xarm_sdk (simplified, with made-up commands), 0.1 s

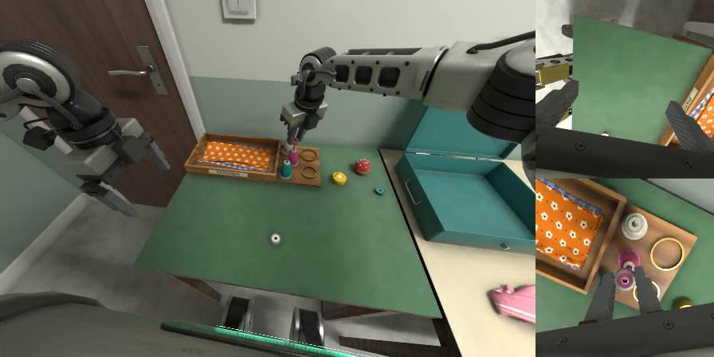R 569 -4 901, 15 12 -98, 62 -79 -1, 25. L 301 287 950, 0 -10 -99, 100 1 0, 110. Base. Head 9 50. Camera 116 12 1238, 64 10 -76, 15 -99 0
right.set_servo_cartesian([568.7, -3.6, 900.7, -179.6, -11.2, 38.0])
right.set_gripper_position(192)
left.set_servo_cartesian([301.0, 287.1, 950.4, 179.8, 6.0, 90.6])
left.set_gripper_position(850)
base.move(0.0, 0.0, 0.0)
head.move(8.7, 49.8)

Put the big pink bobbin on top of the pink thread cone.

right.set_servo_cartesian([573.8, -3.8, 895.4, -179.9, -11.5, 38.0])
right.set_gripper_position(149)
left.set_servo_cartesian([300.8, 287.1, 950.4, 179.9, 6.0, 90.6])
base.move(-0.2, 0.0, 0.0)
